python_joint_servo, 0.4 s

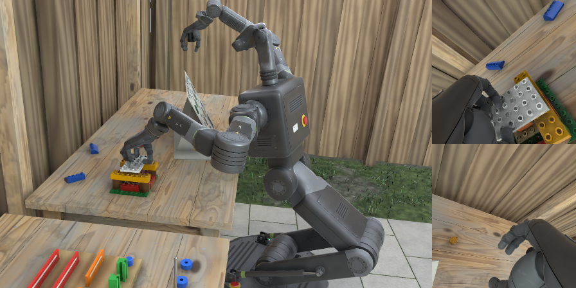R joints 145 43 -94 78 92 -88 35, 602 -260 352, 0 0 -100, 100 0 0, 44, tips 15 17 124, 24 76 125, 6 76 126, -10 40 66, -22 40 59. L joints 97 111 -75 136 69 -68 52, 375 447 81, 0 0 -100, -93 -36 0, 20, tips 16 -23 106, 17 -70 108, 6 -45 63, -10 -43 56, -22 -42 51. Torso joints 119. Base. Camera -454 1519 724, 41 -83 -38, -88 -47 6
right.servo_j([2.530, 0.753, -1.636, 1.361, 1.606, -1.538, 0.613])
right.gripper.move(0.044)
right.move_thumb(0.015, 0.017, 0.124)
right.move_index(0.024, 0.076, 0.125)
right.move_middle(0.006, 0.076, 0.126)
right.move_ring(-0.010, 0.040, 0.066)
right.move_little(-0.022, 0.040, 0.059)
left.servo_j([1.700, 1.934, -1.305, 2.378, 1.200, -1.195, 0.908])
left.gripper.move(0.020)
left.move_thumb(0.016, -0.023, 0.106)
left.move_index(0.017, -0.070, 0.108)
left.move_middle(0.006, -0.045, 0.063)
left.move_ring(-0.010, -0.043, 0.056)
left.move_little(-0.022, -0.042, 0.051)
torso.move(0.119)
base.move(0.000, 0.000, 0.000)

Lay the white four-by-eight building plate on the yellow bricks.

right.move_little(-0.021, 0.039, 0.059)
left.servo_j([1.698, 1.926, -1.303, 2.377, 1.196, -1.198, 0.915])
left.gripper.move(0.004)
left.move_thumb(0.016, -0.028, 0.104)
left.move_index(0.018, -0.063, 0.105)
